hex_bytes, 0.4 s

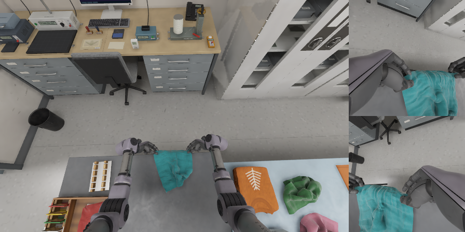R 98 915 162, -75 46 -48, -2 71 71, 12, tips 16 32 124, 22 59 126, 5 57 125, -11 40 66, -27 37 59. L -122 915 153, 80 44 -41, 3 -71 -71, 12, tips 16 -31 125, 22 -59 125, 5 -57 125, -11 -40 66, -27 -37 59. Base. Camera 1731, 0 91 41, 100 0 0

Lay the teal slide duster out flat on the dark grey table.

800800800800800800F017F582E8007FE7C78008007D18078008008008008008008027F97FF800800800F247F27C17F37FD8297FE8008317F9800800800800800800800800800
